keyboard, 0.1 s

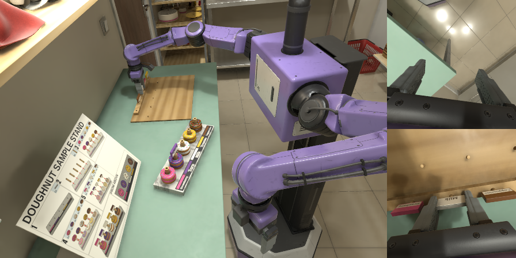R -357 733 1218, 0 100 0, -3 0 -100, 49. L 82 609 321, 0 100 0, 51 0 -86, 94. Base. Camera 780, -6 65 76, 100 10 0

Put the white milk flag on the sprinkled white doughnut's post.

R> r12 s1 x8
